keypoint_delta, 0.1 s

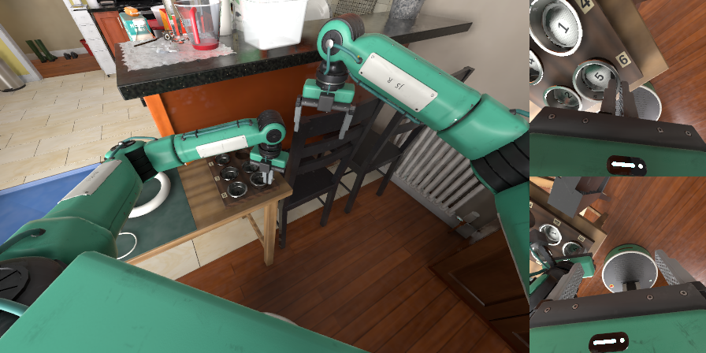R 147 309 457, 0 100 0, 96 0 -29, 110. L 11 507 454, -3 100 0, 94 2 -34, 6. Camera 560, 0 74 68, 100 0 0

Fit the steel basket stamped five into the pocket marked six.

R500500500499500500499500500 L501505500493500502505500498
